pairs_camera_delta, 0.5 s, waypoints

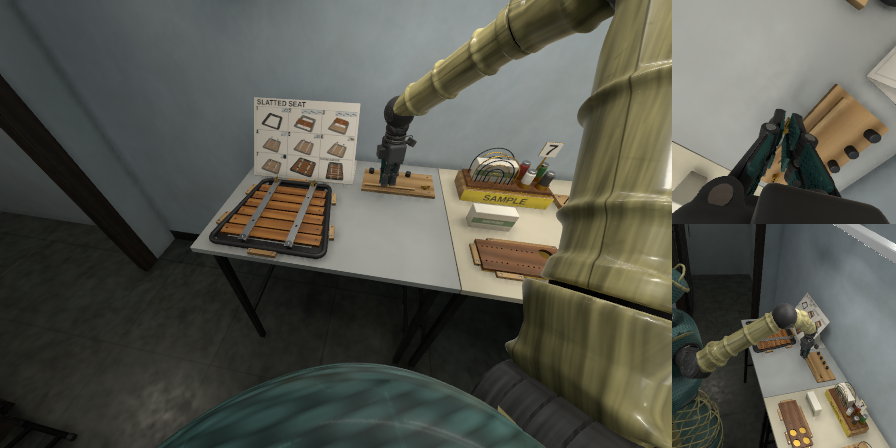R 182 -155 860, 1 71 71, -17 -70 70, 8. Base. Head -18 45. Camera 593, 0 -71 -71

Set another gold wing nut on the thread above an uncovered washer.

position x=-146 y=+74 z=-75 rotation rx=+0.1 ry=-15.7 rz=-15.5 grip=-8 | base forward=+0 left=+0 turn_left=+0.0 | head pan=+0.1 tilt=+0.0
